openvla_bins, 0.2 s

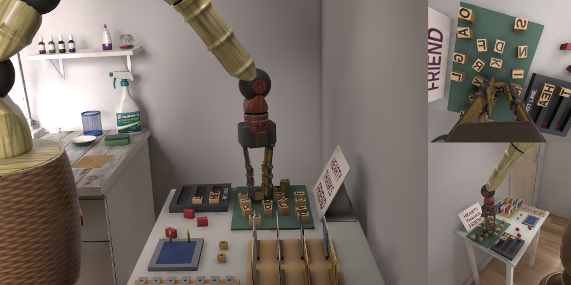R 120 120 1424, 6 96 26, -98 11 -18, 25. Base. Camera 550, -6 -96 -27

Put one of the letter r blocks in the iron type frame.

127 115 125 129 124 127 46 128 128 128
